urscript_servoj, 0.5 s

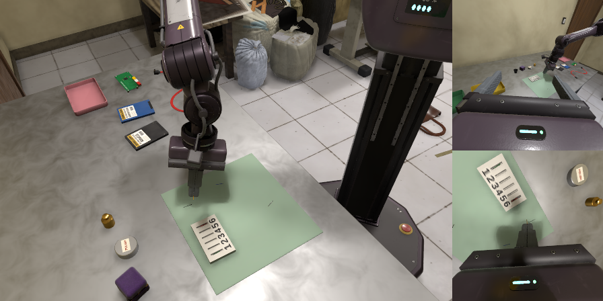R joints 75 80 -97 112 -60 -22 -88, 431 -381 49, 24 -9 -97, 42 -89 19, 0. L joints 23 64 -21 118 -39 28 -117, 483 97 323, 25 -95 -18, -96 -26 2, 110. Torso joints 743. Camera 815 -111 624, -64 -31 -71, -39 92 -5
servoj([1.3014, 1.3915, -1.6893, 1.9566, -1.0477, -0.3856, -1.5406]) # right
rq_move(255) # right
servoj([0.4085, 1.1126, -0.3602, 2.0538, -0.6886, 0.4911, -2.0415]) # left
rq_move(0) # left
set_torso([0.743])

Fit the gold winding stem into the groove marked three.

servoj([1.2695, 1.3207, -1.6568, 1.9610, -1.0356, -0.4685, -1.1331]) # right
servoj([0.4079, 1.1129, -0.3596, 2.0546, -0.6882, 0.4908, -2.0411]) # left
